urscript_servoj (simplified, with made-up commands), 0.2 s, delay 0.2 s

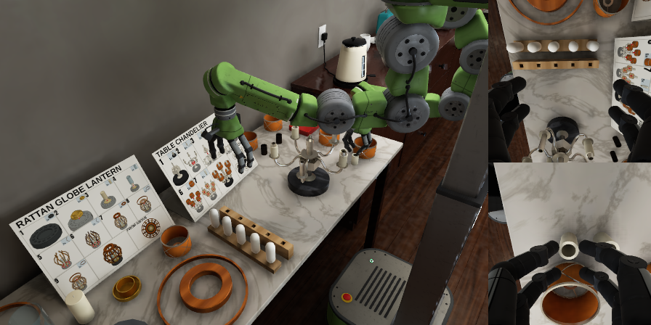R joints -10 -36 31 98 142 114 151, 309 -158 78, 0 0 -100, 100 1 0, 22, tips 19 -19 147, 18 19 147, -18 19 147, -18 -19 147. L joints 35 -9 84 40 116 153 -102, 442 449 327, 0 0 -100, 100 -5 0, 100, tips 18 58 147, 18 -58 147, -18 -58 147, -18 58 147. Torso joints 829. Base. Camera -178 1033 923, 56 -58 -58, -75 -65 -8
right: servoj([-0.1726, -0.6217, 0.5444, 1.7059, 2.4784, 1.9964, 2.6433])
right: rq_move(211)
right: set_thumb([0.019, -0.019, 0.147])
right: set_index([0.018, 0.019, 0.147])
right: set_middle([-0.018, 0.019, 0.147])
right: set_ring([-0.018, -0.019, 0.147])
left: servoj([0.6101, -0.1519, 1.4719, 0.6894, 2.0167, 2.6756, -1.7854])
left: rq_move(52)
left: set_thumb([0.018, 0.058, 0.147])
left: set_index([0.018, -0.058, 0.147])
left: set_middle([-0.018, -0.058, 0.147])
left: set_ring([-0.018, 0.058, 0.147])
set_torso([0.829])
set_base([0.000, 0.000, 0.0000])

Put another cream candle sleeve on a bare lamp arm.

right: servoj([-0.1708, -0.6176, 0.5301, 1.7018, 2.4936, 1.9673, 2.6548])
left: servoj([0.6099, -0.1512, 1.4716, 0.6886, 2.0164, 2.6758, -1.7853])
left: set_index([0.018, -0.058, 0.146])
left: set_ring([-0.018, 0.058, 0.146])
set_base([0.000, 0.000, -0.0001])
